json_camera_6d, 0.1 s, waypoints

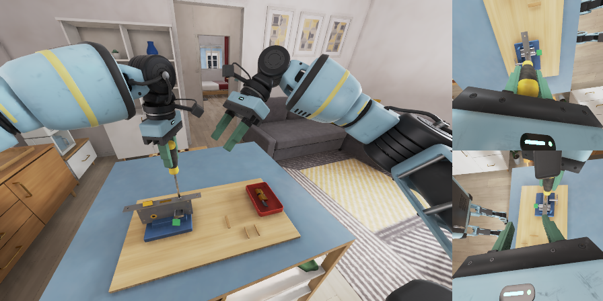R -10 -26 380, -57 81 10, -49 -44 75, 58. L -150 24 414, 0 86 51, -13 51 -85, 29. Base. Camera 507, 0 -86 -51
{"right": {"position": [-0.010, -0.026, 0.380], "rotation": [-0.654, -0.379, -0.655, -0.494, -0.442, 0.749], "gripper": 0.058}, "left": {"position": [-0.150, 0.024, 0.414], "rotation": [0.992, 0.065, -0.110, -0.128, 0.508, -0.852], "gripper": 0.029}, "base": [0.000, 0.000, 0.000]}

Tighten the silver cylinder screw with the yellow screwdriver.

{"right": {"position": [-0.010, -0.026, 0.380], "rotation": [-0.649, -0.385, -0.656, -0.496, -0.441, 0.748], "gripper": 0.058}, "left": {"position": [-0.150, 0.028, 0.417], "rotation": [0.981, 0.098, -0.166, -0.193, 0.503, -0.843], "gripper": 0.000}, "base": [0.000, 0.000, 0.000]}
